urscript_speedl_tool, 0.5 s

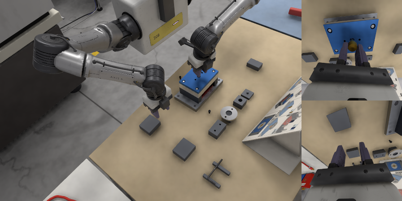R -89 828 571, 0 100 1, 75 0 66, 41. L 78 821 740, -7 99 11, 85 0 53, 23. Base. Camera 967, -12 80 59, 99 15 0

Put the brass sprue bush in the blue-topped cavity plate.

speedl(in_tool([0.000, 0.000, 0.000, 0.00, 0.00, 0.00]), a=5) # right
rq_move(145) # right
speedl(in_tool([-0.005, 0.000, 0.035, -0.01, -0.01, 0.00]), a=5) # left
rq_move(198) # left
set_base([0.000, 0.000, 0.000])
